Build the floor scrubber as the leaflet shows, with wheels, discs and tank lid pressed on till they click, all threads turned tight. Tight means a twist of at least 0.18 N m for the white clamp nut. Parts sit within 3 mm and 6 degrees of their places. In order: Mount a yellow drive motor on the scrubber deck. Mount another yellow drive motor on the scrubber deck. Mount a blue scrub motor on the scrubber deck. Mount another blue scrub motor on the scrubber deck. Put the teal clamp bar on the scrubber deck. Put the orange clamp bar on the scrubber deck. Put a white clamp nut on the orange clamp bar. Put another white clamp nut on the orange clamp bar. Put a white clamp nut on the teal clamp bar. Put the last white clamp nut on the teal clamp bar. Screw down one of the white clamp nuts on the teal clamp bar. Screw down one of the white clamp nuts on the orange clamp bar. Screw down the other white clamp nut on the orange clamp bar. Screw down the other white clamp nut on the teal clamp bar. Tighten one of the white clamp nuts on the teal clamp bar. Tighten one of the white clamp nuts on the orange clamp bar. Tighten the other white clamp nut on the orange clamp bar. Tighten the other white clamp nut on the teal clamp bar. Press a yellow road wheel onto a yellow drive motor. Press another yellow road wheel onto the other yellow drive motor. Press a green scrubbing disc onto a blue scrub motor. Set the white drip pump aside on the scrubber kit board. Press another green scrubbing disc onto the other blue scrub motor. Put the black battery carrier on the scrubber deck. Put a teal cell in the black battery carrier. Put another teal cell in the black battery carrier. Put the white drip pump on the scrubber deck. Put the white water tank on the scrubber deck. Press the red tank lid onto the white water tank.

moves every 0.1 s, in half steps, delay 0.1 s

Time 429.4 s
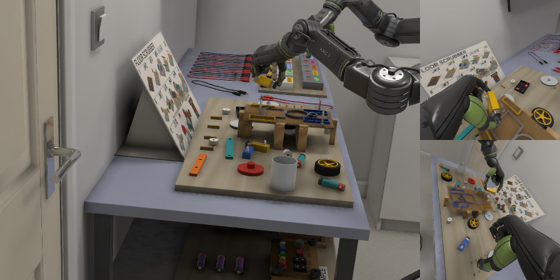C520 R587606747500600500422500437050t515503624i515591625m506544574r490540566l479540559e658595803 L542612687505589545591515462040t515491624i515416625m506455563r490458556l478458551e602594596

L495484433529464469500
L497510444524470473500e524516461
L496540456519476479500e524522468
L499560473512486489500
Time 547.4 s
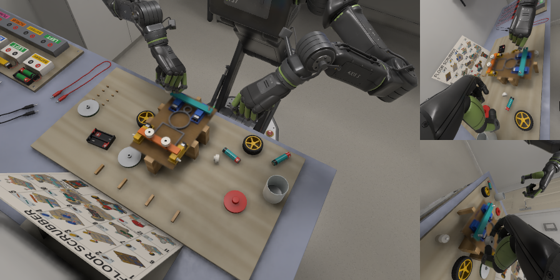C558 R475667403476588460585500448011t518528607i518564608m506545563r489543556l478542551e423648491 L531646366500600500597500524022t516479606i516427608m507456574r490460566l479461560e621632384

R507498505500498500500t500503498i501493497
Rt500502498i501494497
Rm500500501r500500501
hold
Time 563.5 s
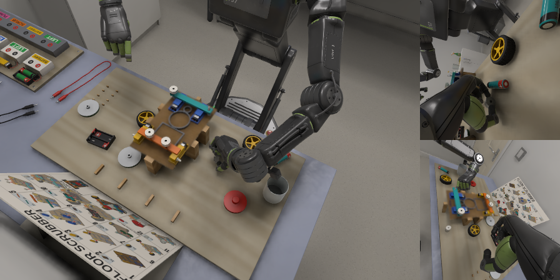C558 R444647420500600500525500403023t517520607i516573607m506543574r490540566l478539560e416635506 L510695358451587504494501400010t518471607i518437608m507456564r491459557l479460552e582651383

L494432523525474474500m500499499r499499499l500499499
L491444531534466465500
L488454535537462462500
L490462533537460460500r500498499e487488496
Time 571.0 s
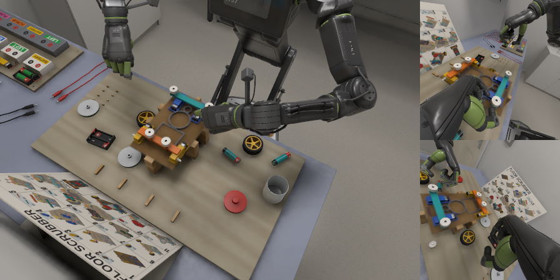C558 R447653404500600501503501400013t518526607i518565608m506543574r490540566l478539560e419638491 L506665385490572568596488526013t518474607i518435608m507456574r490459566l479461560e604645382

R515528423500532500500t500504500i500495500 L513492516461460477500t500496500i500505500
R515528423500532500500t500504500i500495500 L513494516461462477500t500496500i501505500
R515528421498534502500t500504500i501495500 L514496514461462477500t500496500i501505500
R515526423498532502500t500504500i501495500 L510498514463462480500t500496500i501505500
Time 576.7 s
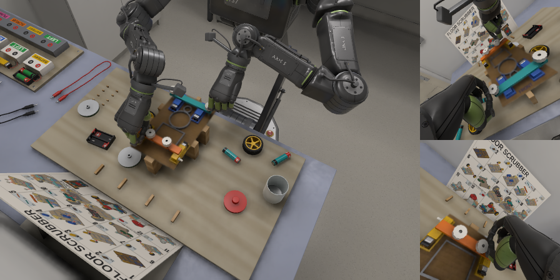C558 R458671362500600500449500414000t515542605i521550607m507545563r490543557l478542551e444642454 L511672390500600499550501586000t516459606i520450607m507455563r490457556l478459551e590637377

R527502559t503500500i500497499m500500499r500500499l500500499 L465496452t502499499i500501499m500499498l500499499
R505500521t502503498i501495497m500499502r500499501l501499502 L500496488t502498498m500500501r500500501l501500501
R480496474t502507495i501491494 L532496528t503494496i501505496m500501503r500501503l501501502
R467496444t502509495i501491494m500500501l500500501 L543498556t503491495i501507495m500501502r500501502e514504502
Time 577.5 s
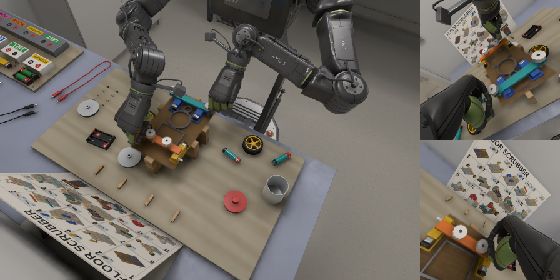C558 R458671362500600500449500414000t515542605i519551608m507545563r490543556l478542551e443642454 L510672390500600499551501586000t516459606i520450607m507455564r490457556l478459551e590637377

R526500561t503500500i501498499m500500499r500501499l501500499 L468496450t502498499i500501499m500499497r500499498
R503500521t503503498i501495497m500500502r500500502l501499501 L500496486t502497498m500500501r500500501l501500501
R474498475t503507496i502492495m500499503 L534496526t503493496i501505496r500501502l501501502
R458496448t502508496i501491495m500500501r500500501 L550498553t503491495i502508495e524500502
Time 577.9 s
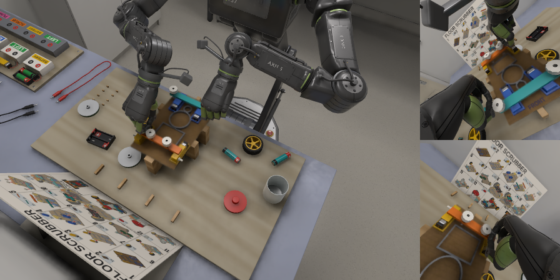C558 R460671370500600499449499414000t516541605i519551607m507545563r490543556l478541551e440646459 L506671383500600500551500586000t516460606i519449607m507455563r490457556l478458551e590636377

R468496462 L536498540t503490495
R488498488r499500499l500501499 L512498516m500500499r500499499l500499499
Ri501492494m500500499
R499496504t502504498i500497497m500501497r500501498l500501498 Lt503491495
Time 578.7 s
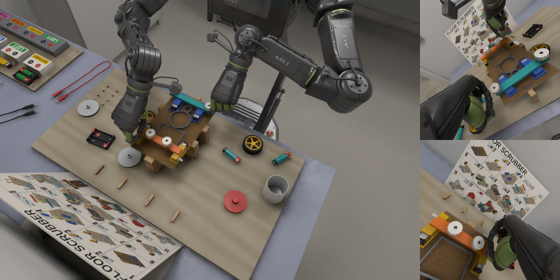C558 R455671363500600500450500414000t517540605i520551608m507544563r490543556l478541551e442643456 L512671390500600499551501586000t517460606i520449607m507455562r490457555l478458550e593636377

R537498531m500500503 L463498480500498500500m500501504l501501503
R541498570t502502499i501497498m500500503r500500502l500499502e474518532 L451498443m500500503r500501502l500501502
R527500559t503504498i501493496m500500501l500500501 L467496452t501499499m500500502l500500502
R507502521t502507496i502487493m500500498r500501499l500500499 L500496488t502496498i501502499m500500502r500500502
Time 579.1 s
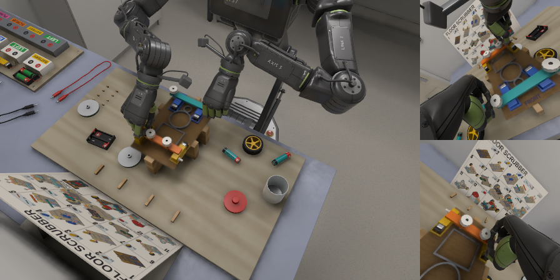C558 R461671370500600499450499413000t517542605i520554609m507544568r490541560l478540554e441644458 L505672384500600500549500587000t515461606i520449607m506456567r490459559l478460554e588636377

R482498473r500501497 L532496530t503492496i501506497m500500501r500500501
R467496444m500500497l501501498 L543498558t502491495i501508495m500500498r500499498l501500499
R482496450t502508496m500501498r500501498l500501498 L524498551m500500497l500499498
R506498477m500501498r500501498 L496500524i501508496m500500497r500499497l500499498e482498499
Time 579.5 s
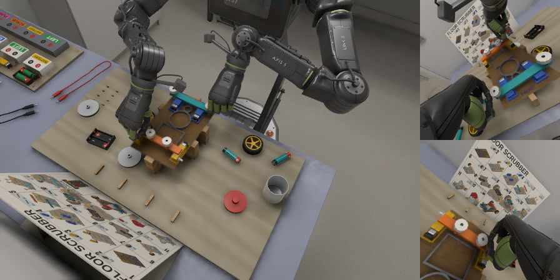C558 R457671363500600500451500413000t517541605i519551607m507544565r490542557l479541552e441643456 L511671390499600500550501587000t517459605i520450606m506456566r490458559l479459554e591637377

R528500529t502509496 L467500476t502491496m500499498l500499498e482490497
R541502572t502504498i501496497m500501497r499501498l500501498 L451498441t502493497i501506497m500499497r499499498l500499498e484490497
R528504561t502502499i501497498r499501498 L468496450t502498499i501501499r499499498l500499498e496492497
R505502521t503504497i502493496m499500500r499500500l501500500 L498496486t502497498i501503498m500500501r499500500l500501500
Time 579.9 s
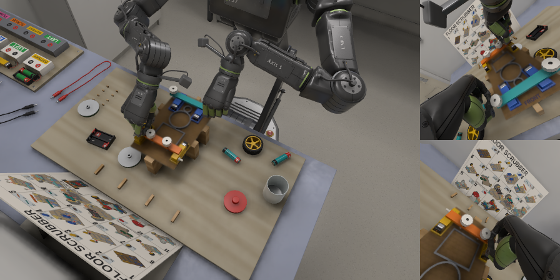C558 R461671370500600499451499413000t516542605i519552608m507546562r490544555l478542550e441644458 L506672384500600500549500587000t516459606i520450607m506455563r490457556l478458551e589636377

R478498474t503507496i502491495r500499501 L530496529t502494496i500505496r500501502l501501501
R469496442l500500501 L541498558t503491495i501507495r500500501
R487496447t502508495m500500501 L526498551t503492496i501507496m500500499
R508498477 L498498524t503491496r500499499l500500499
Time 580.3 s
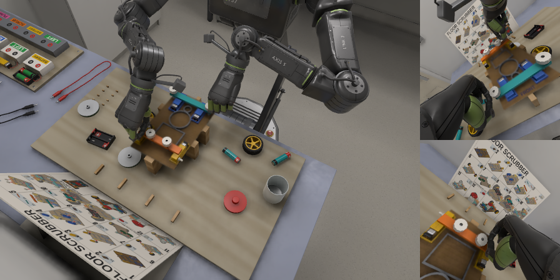C558 R457671363501600500451500413000t516541605i519550608m506545562r490543556l478542551e442643456 L511672391499600499550501587000t516459606i519450607m506455564r490457557l478459552e591637377

R527498531 L468498474t503490495i502508495
R541500572t503504498i501496497m500501498r500501498l500501498e476524535 L451498439r500500499
R529502560t503500500i501498499m500500499r500501499l501500500e479516529 L468498450t503490495
R505500521t502503498i501495497m500499502r500499502l501499502 L500496486
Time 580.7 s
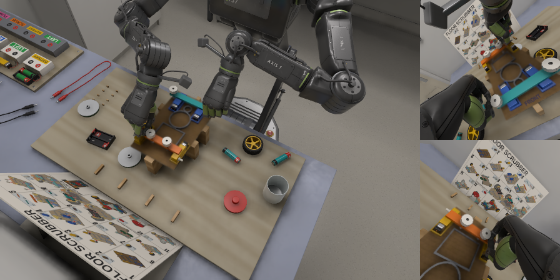C558 R461671370500600499451499413000t516542605i519552608m506546562r490543555l477543550e441645458 L505672384500600500549500587000t515460606i519450607m506455563r490457556l478459551e588637377

R478498474t502507496i502491495 L532496530
R467496444t502508495i501491494r500500501l501499501 L541498558e512502500
R482496448t502509496m501500500l500500499 L524500551
R506498477m500500499r500501499 L498500524
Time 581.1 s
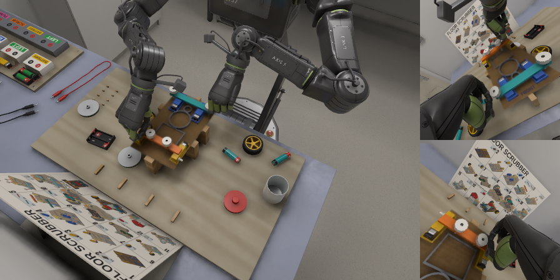C558 R457671363500600500451500413000t516541605i520551607m506545564r490543557l478541552e442643456 L511672391499600499550501587000t515459606i519450608m506455563r490457556l478459551e591637377

R527500531i500492495 L467498476
R538500573t503503498i499496497m500501497r500501498l500501498 L451498439
R528502561t503499500i499497499m500501499r500500499l501501500 L468496450t503496498i501503498m500499498r500499498l500499499
R509500522t502502498i500494497m500500502r500499501l501499502 L502496488t503498498i501501498m500500501r500499500l501500500
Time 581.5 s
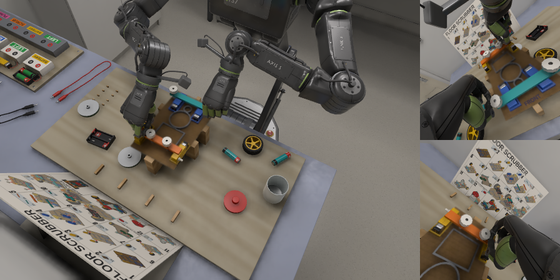C558 R461671370500600499450500413000t516542605i519552608m506545562r490544555l478542550e441645458 L505672384500600500549500587000t515459606i519450608m506455563r490457556l478459551e588637377

R480498476t503507496i502490495m500499503r500499502l501499502 L532496530t503494497i501505497m500501502r500501502l501500502
R466498446t503509495i502490494m500499501r500500501e515474472 L541498558t503490495i501508495m500501502r500501502l501501502e512502502
R480496448i502491494r500500499l500501500 L522498548r500501500l500500501
R506498477m500501499l500501499 L496498522m500499499r500500499l500500499
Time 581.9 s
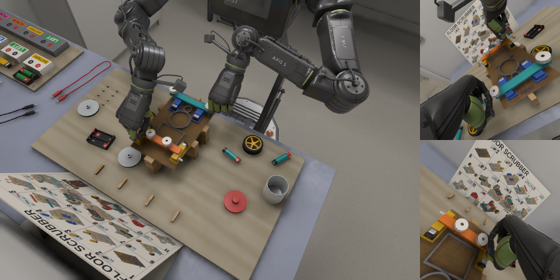C558 R457671363500600500451500413000t516541606i519551608m506544564r490543557l478541552e442643456 L511672391499600499550501587000t516459606i520450607m506456564r490457557l479459552e591637377

R529500531 L467500476t503491495
R541500572t503506497i501494496m500501498r500501498l500500499 L451498441t503494496i501506496m500499498r500499498l500499499
R528502561t503500499i501497498m500501498l500501498 L465496452t502499499i500501499l500499499
R507500521t502503498i501494497m500499501r500500501l501500501 L498496488t502497498i500503498m500501502r500500501l501500501
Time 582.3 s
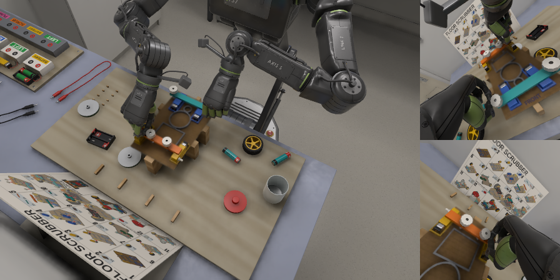C558 R461671370500600499451500413000t516542605i519552608m506546562r490543555l478542551e441644458 L505672384500600500549500587000t516459606i521451607m506454562r490457556l478458551e589637377

R478498474t502507496i502491495l501499502 L534496528t503493496i500505496m500501503r500501503l501501502
R467496444t503509495i502491494l501499501 L548498553t503490494i501508494m500501502r500501502e522502502
R482496448r499500500 L534498540i499508495m500500499r500500499l501500500
R506498479m500501500 Li499507496l500500499
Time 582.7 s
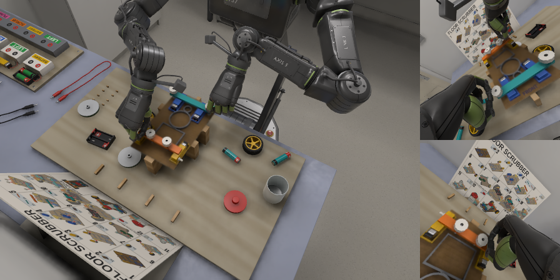C558 R457671363500600500451500413000t516541605i519551608m506544563r490543557l478541551e442643456 L512672390499600500550501587000t516459606i521450607m506456565r490458558l479459552e592637377

R527498533r500500499 Lt503491495i501508495
R541500572t502504498i501496497m500501498r500501498l500501498 Lt503494496i501506496m500499498r499499498l500499499
R529500560t502500500i501499499m500500499r500501499l500501499 L501498504t503499499i501501499m500499498l500499498
R505498521t502503498i501495497m500499502r500499502l500499502e488500512 Li501500499m500500501r500500501l500500501
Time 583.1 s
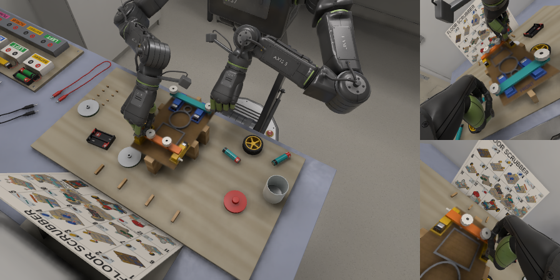C558 R461672370500600499451500413000t516542605i519551607m507545562r490543555l478542550e441645458 L512672390500600500550500587000t515459606i519450607m506455562r490457556l478458551e592637377

R476498476t503507496i502492495r500499502 Lt502499499m500501503r500501503l501501502
R458498446t502508496i501491495m500500501r500500501l500500501 Lt501499499m500501504l501501503
R468498460i502491495r500501499 Lm500501503r500501503l501501502
R488498488m500501499 Li500501500m500500503l500501502
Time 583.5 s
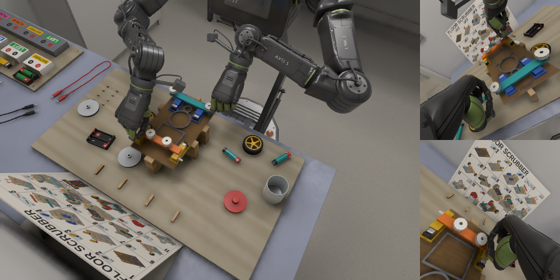C558 R456672364500600500451500413000t516541605i520551608m507545564r490543557l478541552e441643457 L513672390500600500550500587000t516460605i520449607m506456565r490458558l478459553e592637377

R497496504l501500499 Lm500500502
Rt502504498i501496497m500501497r500501498l500501498
Rt502500500i501499499m500500499r500500499l500500499
Rt502500499m500499502r500499501l501499501
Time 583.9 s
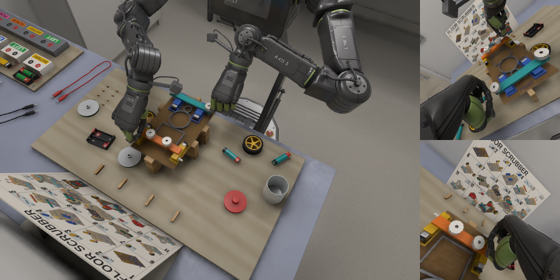C558 R455671363500600500451500413000t516541606i519551608m507546562r490544555l478542550e442642456 L513672391500600500550501587000t516460605i520449607m506456568r490458560l478460554e592637377

R505498495i500499499m500499504r500498503l501498503
R516498487m500499504r500499504l501499503
R531498509i500499499m500499503r500499503l501499503
R541500556
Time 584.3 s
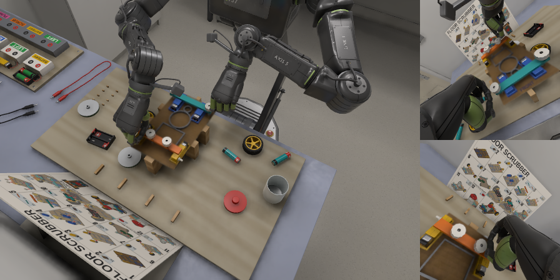C558 R457671362500600500451500413000t516540605i519551608m507544566r490542559l478541553e443642454 L512672390500600500550500587000t516460605i520449607m506456568r490458560l478460554e592637377

R537500571t502501499i501497498m500500502
R517498541
R491496494t501505498i501492495m500501500
R467498452t501508496i501491494m500500498r500501498l500501499e510476477
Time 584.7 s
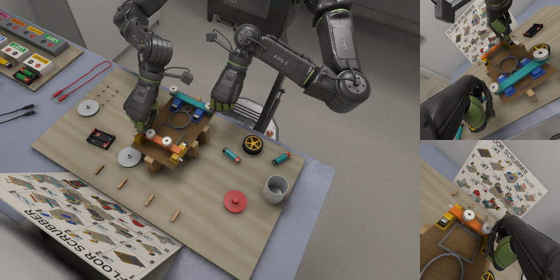C558 R461671371500600499451499413000t517541604i520551608m507544568r490541560l479540554e440646460 L512672391500600499550501587000t516460605i520449607m506456568r490458560l478460554e592637377

R469498440m500500497l500501498
R493498458m500500497r500501497
R520498503t501509496i501491495m500500497l500501498
R539496559498500500500t502506497i501494496m500500497r499501498l500501498
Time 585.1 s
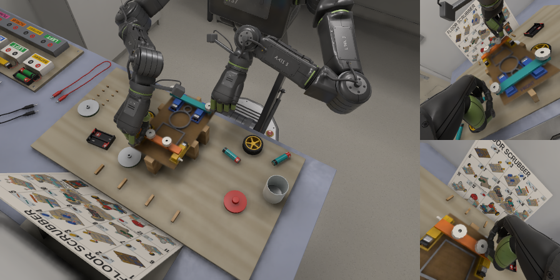C558 R457672361500600500451500413000t516541605i520551607m507544565r490543558l479541553e443642454 L513672390500600500550500587000t516460605i520449607m506456568r490458560l478460554e592637377

R538498573t502500500i500498499m500500497r499501498l500501498
R521500544t502501500i499496498m500500501r499500500l501500500
R499498496t501505497i499493496r500499501l501499501
R469498452t502508496i501490494l500499501
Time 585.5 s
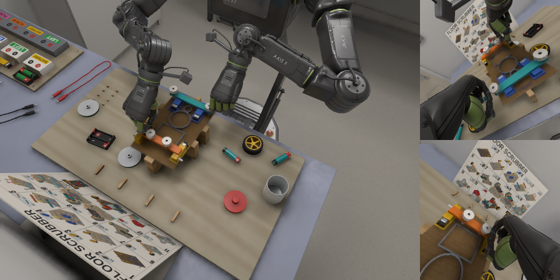C558 R461671371501600499451499413000t517541605i520552608m507544563r489543556l478542551e440646460 L512672391500600499550501587000t516460605i520449607m506456568r490458560l478460554e592637377

R469498440m500501500 Li500502499
R493498458t502509496m500501499r500501499l500501500
R520496503l500501499
R539496559t502506497i502494496m500500498r500501498e479516527
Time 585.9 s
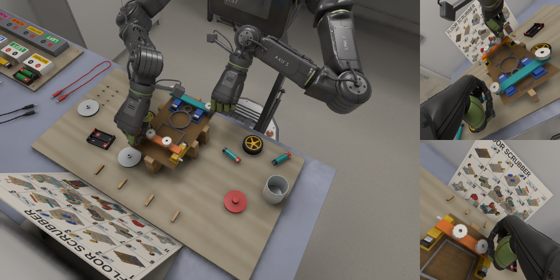C558 R457672361501600500451500413000t516541605i519551608m507545563r490543557l478542552e444643454 L513672390500600500550500587000t516460605i520449607m506456568r490458560l478460554e592637377

R536498573t502500499i501498498m500501497r500501498l500501498
R521500542t501501499i499496498m500500501r500500501l501500501
R499498496t501504497i498494497m500499503r500499502l501499502
R471496453t502508496i501491495
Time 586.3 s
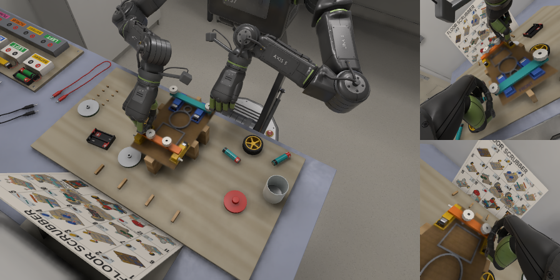C558 R461672371501600499451500413000t517541605i520551608m507545562r490543556l478542551e439646460 L512672391500600499550501587000t516460605i520449607m506456568r490458560l478460554e592637377

R471498440m500500501r500500499l501500500
R493500458m500501499l500500499
R517498505
R538498561t502506497i501494496m500501498r500501498l500501499 Li500501499
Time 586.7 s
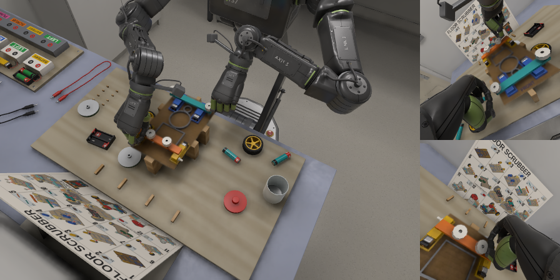C558 R457672361501600500451500413000t516542605i519551608m507545564r490543556l478541551e444642454 L513672390500600500550500587000t516460605i520449607m506456568r490458560l478460554e592637377

R536500573t502500499i501498498m500501497l500501498
R521500544t502500499i501494497m500499501r500500501l501500501
R488496498t502505497i502493496m500499503r500499503l501499502
R463500455t502508496i502492495m500499502r500499502e507478481 Li500501500
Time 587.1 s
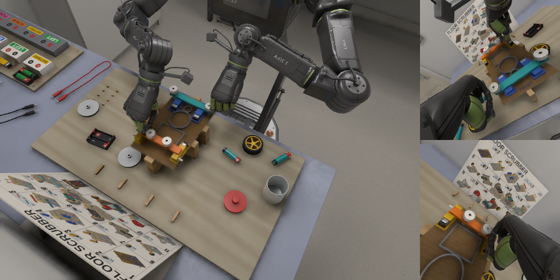C558 R461671371501600499451499413000t517541605i519551607m507545562r490543556l478542551e440646459 L513672391500600499550501587000t516460605i520449607m506456568r490458560l478460554e592637377

R460498449i501492495
R478498472m500500499r500501499l500500499
hold
Rt503506497i502494496m500501498r499501498l500501498
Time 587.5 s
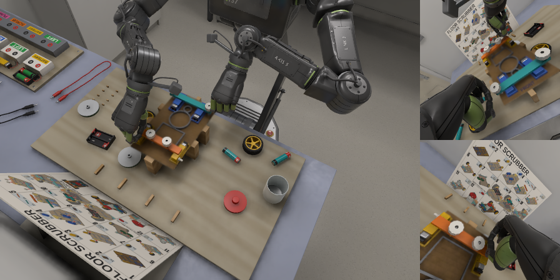C558 R455672363501600500451500413000t516541605i519550608m507545563r490543557l478541552e442642456 L513672390500600500550500587000t516460605i520449607m506456568r490458560l478460554e592637377

Rt502501499i501499499m500501498r499501498
Rt501500499i499500499m500500501r500499500l500500501
Rm500499503r500499503l501499503
R498498502i499499499m500499504r500498504
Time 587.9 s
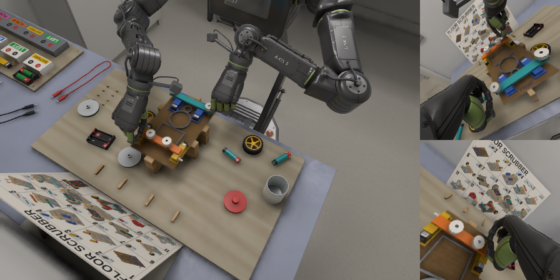C558 R455672363501600499451500413000t517540605i520551608m507545563r490543556l478542551e441643456 L513672391500600500550501587000t516460605i520449607m506456568r490458560l478460554e592637377

Rm500499504l501499503
R500498502t501501500r500499502
hold
hold
R508484524
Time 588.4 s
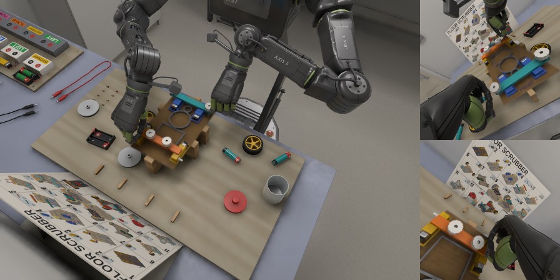C558 R455672363501600499451500413000t517540605i520551608m507544567r490541560l479540554e441643456 L513672391500600500550501587000t516460605i520449607m506456568r490458560l478460554e592637377

R516474549m500500501
R524480577500502500500
R529492594 L498494502
R532500603502502500500 L491472492
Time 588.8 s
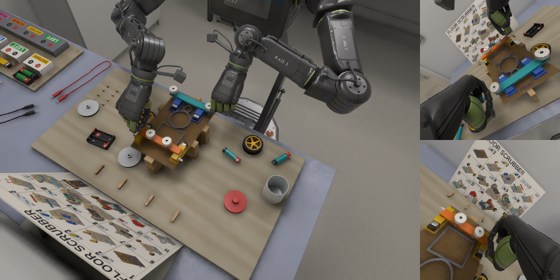C558 R458668372501600499450499413000t517540605i520551608m507544568r490541560l479540554e438644461 L513672390500600500550500587000t516460605i520449607m506456568r490458560l478460554e592637377

R533502605e474516548 L479452478
R533502603502502500500 L455462452
R531506596 L435486428500502500500
R524514573 L426502419
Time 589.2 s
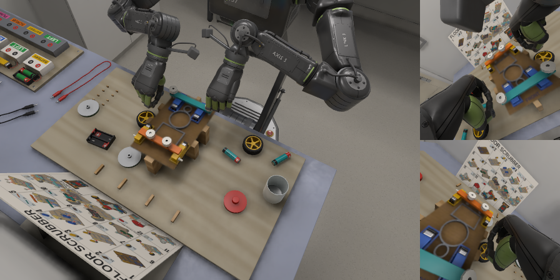C558 R465668394500600499449499414000t517540605i520551608m507544568r490541560l479540554e432649472 L507665385500600500550500587000t516460605i520449607m506456568r490458560l478460554e589633376

R516520549 L427506417t501498499e451492500
R508514526 L428508419e449492502
R504504511502500500500 L434510422498502502500e449492504
L449516441
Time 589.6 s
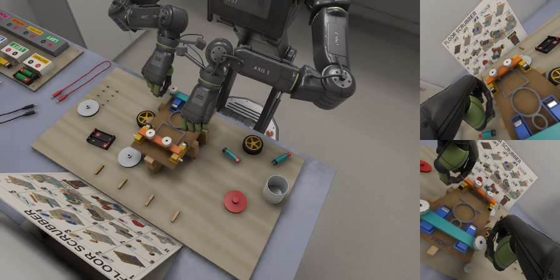C558 R469672405500600499449499414000t517540605i520551608m507544568r490541560l479540554e430652478 L491666367500600501550499586000t516460605i520449607m506456568r490458560l478460554e578632377

L466520460
L485516481t501498500
hold
hold
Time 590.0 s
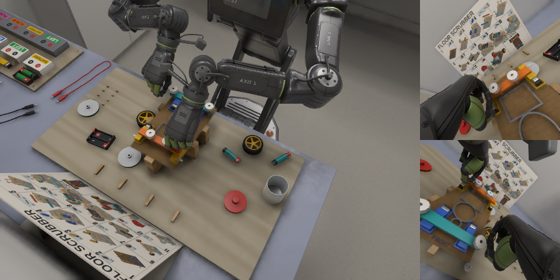C558 R469672406500600500449500414000t517540605i520551608m507544568r490541560l479540554e431652478 L482670358500600500551500586000t516460606i520449607m506456568r490458560l478460554e572632378

L502498502500500500500t501498499
hold
hold
Rt501502500i500498499
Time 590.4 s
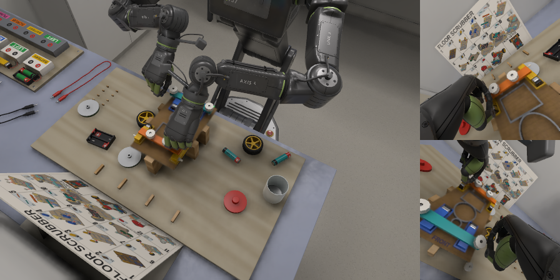C558 R469672406500600500449500414000t517540605i520551608m507544568r490541560l479540554e431652478 L482670358500600500551500586000t517460606i520449608m506456568r490458560l478460554e572632378

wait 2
L504498501
R502498500
Rt501501499 Lt501499499
hold
Li500501499
